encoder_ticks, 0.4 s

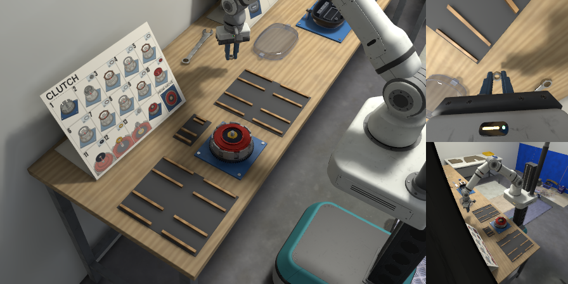R joints 8 49 87 0 42 -146, 685 -85 62, 1 0 -100, 67 75 1, 18. Torso joints 591. Base. Camera 43 1013 1118, 34 -53 -77, -83 -56 2
2139,2601,3043,2052,2531,382,18,591,0,0,2048

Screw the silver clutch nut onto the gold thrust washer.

2053,2503,3196,2047,2474,304,0,591,0,0,2048
